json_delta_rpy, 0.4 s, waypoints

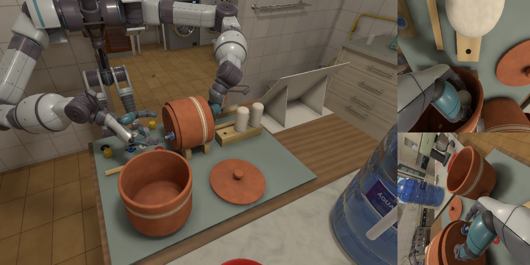R 757 85 166, 1 99 -11, 82 -7 -56, 49, tips 22 13 152, 20 110 154, 9 55 93. L 776 249 121, 49 -86 -17, 30 -1 95, 42, tips 22 -28 153, 30 -89 155, 6 -90 155. Base. Camera 1372 -52 656, -68 35 -64, 44 90 2

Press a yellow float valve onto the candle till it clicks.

{"right": {"position": {"x": 8.5, "y": -10.5, "z": -9.8}, "rotation": {"roll": -15.2, "pitch": -5.3, "yaw": 8.3}, "grip": 0.25, "thumb": {"thumb_x": 2.9, "thumb_y": 12.3, "thumb_z": -18.9}, "index": {"index_x": 4.3, "index_y": -17.7, "index_z": -19.5}, "middle": {"middle_x": 0.0, "middle_y": 0.2, "middle_z": -0.6}}, "left": {"position": {"x": 0.3, "y": 0.4, "z": 1.1}, "grip": 0.23, "thumb": {"thumb_x": 0.9, "thumb_y": -23.9, "thumb_z": -6.0}, "index": {"index_x": -0.8, "index_y": 18.9, "index_z": -5.1}, "middle": {"middle_x": 1.2, "middle_y": 10.8, "middle_z": -2.8}}, "base": {"forward": -0.2, "left": 0.0, "turn_left": 0.0}}
